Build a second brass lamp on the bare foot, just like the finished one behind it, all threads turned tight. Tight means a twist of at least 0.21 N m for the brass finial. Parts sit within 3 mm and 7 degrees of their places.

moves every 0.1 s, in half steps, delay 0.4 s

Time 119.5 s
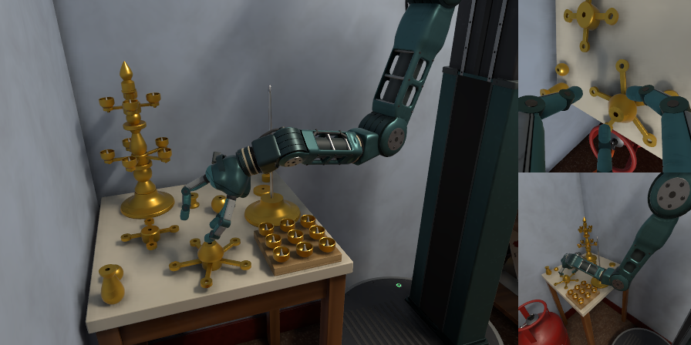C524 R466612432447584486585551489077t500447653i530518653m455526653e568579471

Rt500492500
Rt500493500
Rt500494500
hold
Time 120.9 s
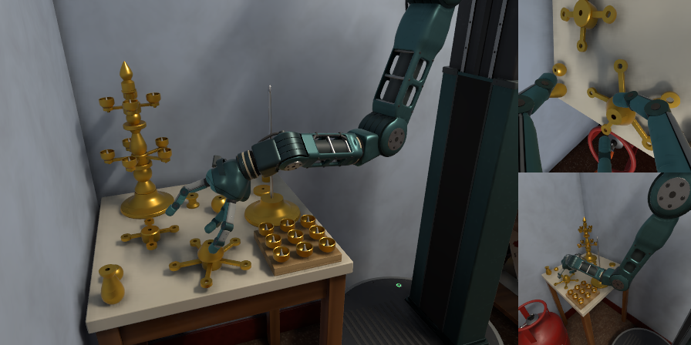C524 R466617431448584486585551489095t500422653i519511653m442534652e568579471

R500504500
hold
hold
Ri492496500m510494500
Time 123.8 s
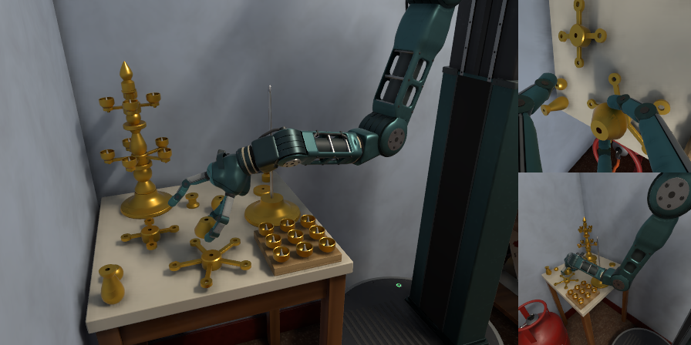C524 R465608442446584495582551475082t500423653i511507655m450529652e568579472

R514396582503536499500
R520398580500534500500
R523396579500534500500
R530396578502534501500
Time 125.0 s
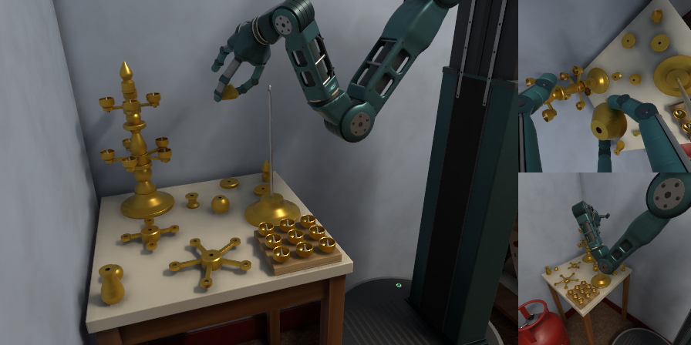C524 R485548488457584534543552426082t500423653i511507655m450529652e546567467

R525494499501506498500
hold
hold
hold
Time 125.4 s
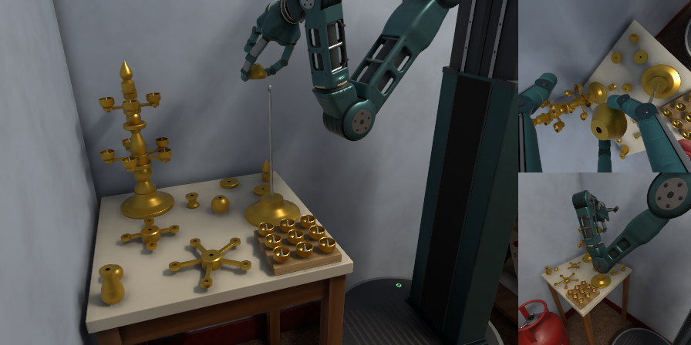C524 R501541489461584539534552422082t500423653i511507655m450529652e546566462

R512500486
R523504473502500501500
R527508469
R523512473
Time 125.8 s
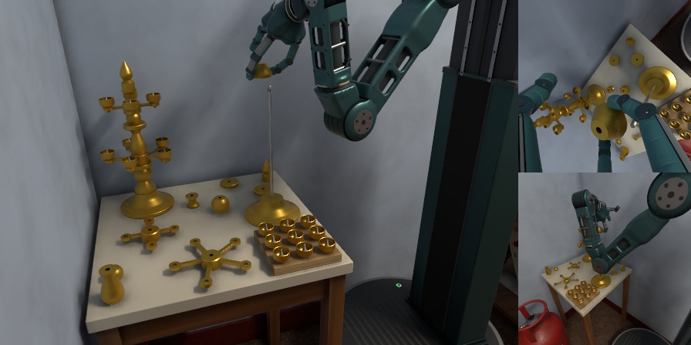C524 R501541489462584540533552422082t500423653i511507655m450529652e546565461

R514514485
R505516494
R500514500
R500512500
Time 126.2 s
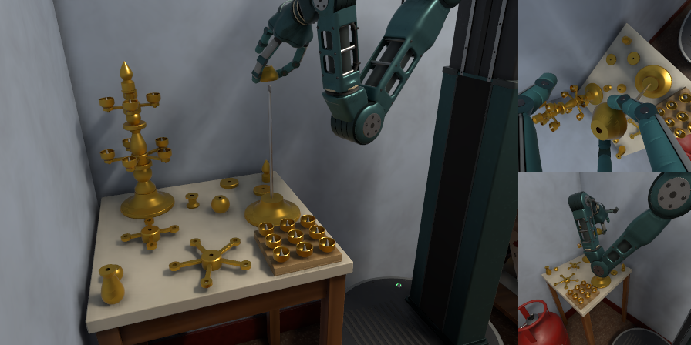C524 R506543484462583540533553422082t500423653i511507655m450529652e551567458

R500506500
hold
hold
R502522501
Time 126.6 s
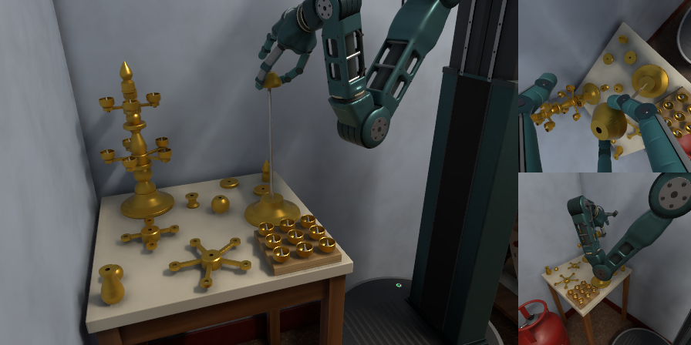C524 R507546483462583540533553422082t500423653i511507655m450529652e554569459

R500548500
R500576500
R502592501
R502604501
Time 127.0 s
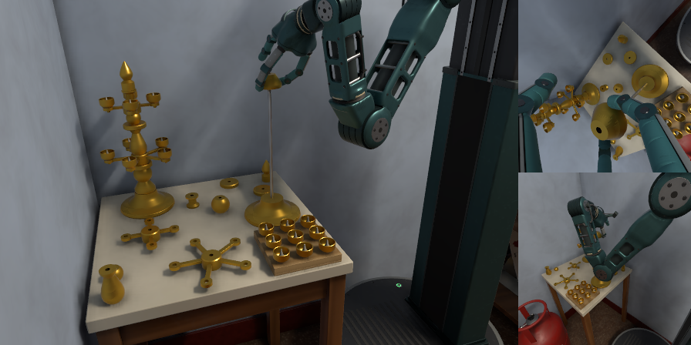C524 R507548483462583540533553422082t500423653i511507655m450529652e555570460

R500604500
R500604500
R502604501
R502604501
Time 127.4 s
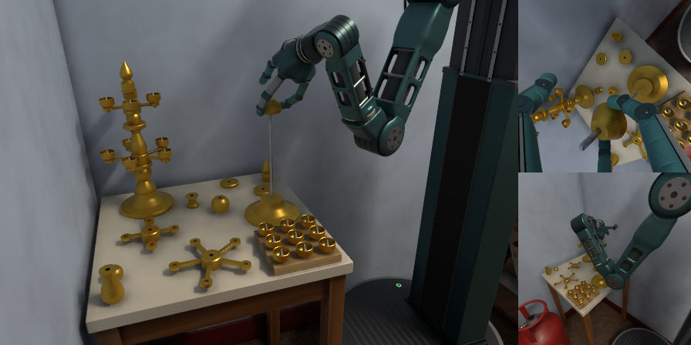C524 R507569483462583541533553422082t500423653i511507655m450529652e569579469

R500604500
R500604500
R502602501
R502592501
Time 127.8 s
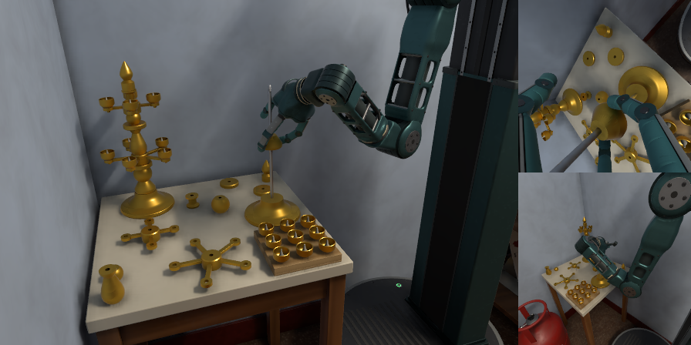C524 R507588483462583541533553422082t500423653i511506655m450529652e581584478

R500578500500500500500
R500556500
R501534498
hold
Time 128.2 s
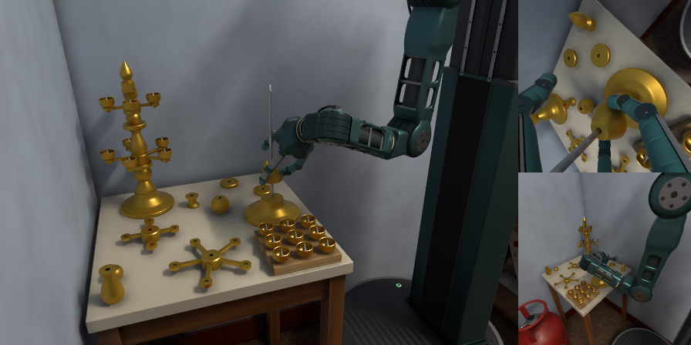C524 R507609483462583541533553422082t500423653i511506655m450529652e588585482

R500502500
R500502500m506497500
R500500500m509495500
Ri506504501m498501501
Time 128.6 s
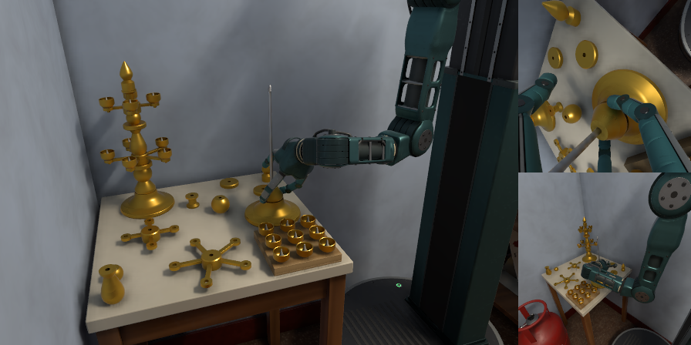C524 R507618483462583541533554422082t500423653i511506655m450529652e589585483

Ri507504500m494504501
Ri507504500m492505500
Ri506503500m492505500
R500500500i502501499m497502499
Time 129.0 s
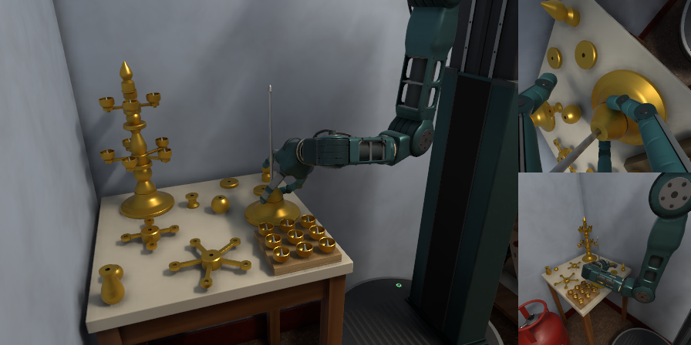C524 R507618483462583541533553422084t500423653i511507655m449530653e589585483

Rm500500499
Ri500500499
Ri500500499m501499500
hold
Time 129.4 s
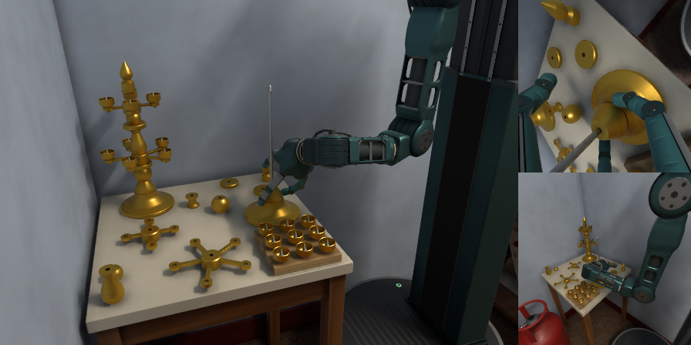C524 R507618483462583541533553422095t500423653i518510654m441534652e589585483

hold
R509492491
R519486481
R529482470
R536478465
R530464473503498495500
R516444486503496490500
R504414497503496490500
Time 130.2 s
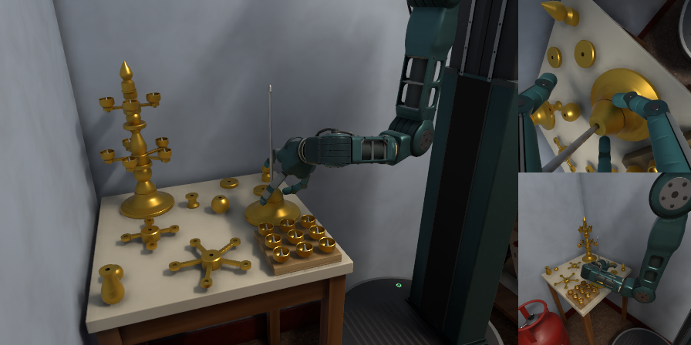C524 R509616481462583541533553422094t500423653i518510653m442534652e590585483

R496388503502498492500
R492376507497502496500
R485372512493504501500
R476376521492508503500
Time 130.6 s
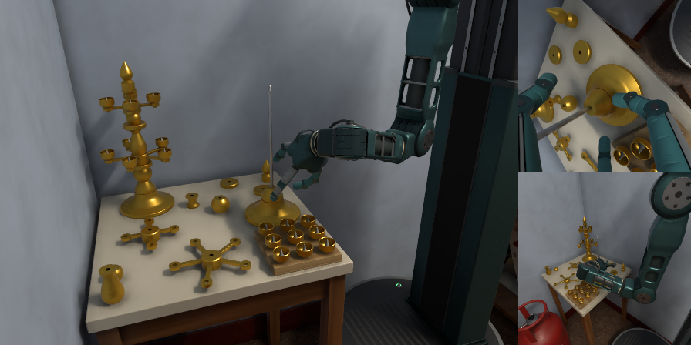C524 R514607476464584541537553424094t500423653i518510653m442534652e588585481

R464382531492510503500
R448396545491512500500
R435412557492512494500
R420438565495512488500
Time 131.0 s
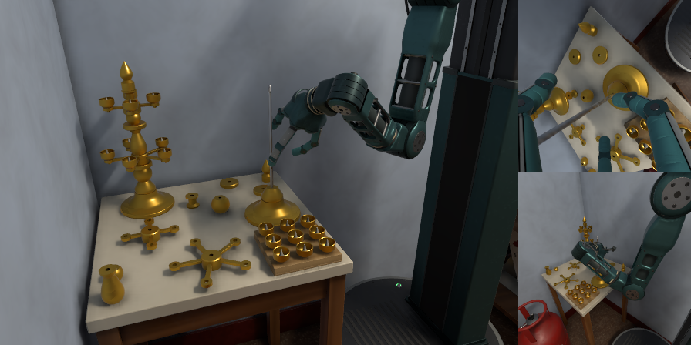C524 R511578478466586538536549421094t500423653i518510653m442534652e576582472

R414470564497510483500
R415512547503506481500
R424548526506502483500
R435584505509496487500
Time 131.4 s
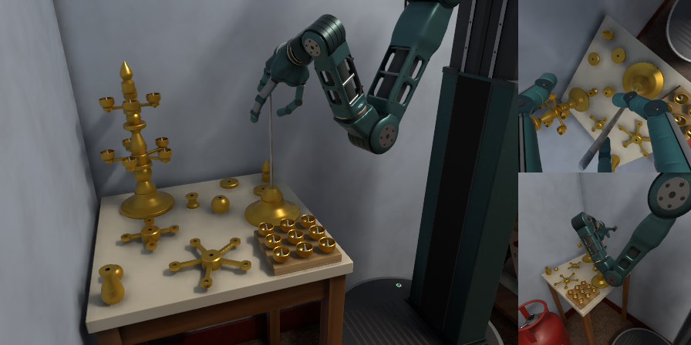C524 R501561487471589536531544416094t500423653i518510653m442534652e552571468

R449610490511494492500
R460626482512492499500
R467630481510490507500
R474634480504488513500
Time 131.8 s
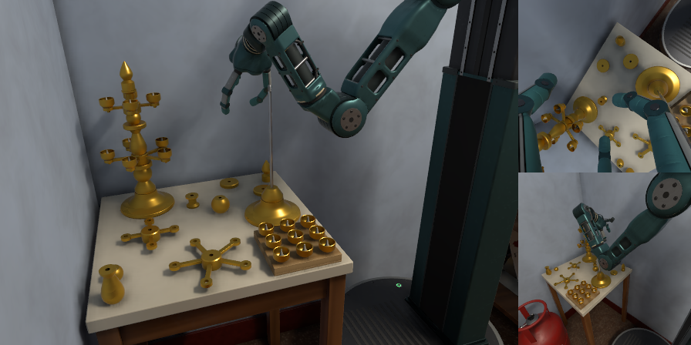C524 R485564496485591538533541415094t500422653i518510653m442534652e544567472

R480632481500488518500
R484622483498488521500
R488606485497490523500
R492578489494492521500
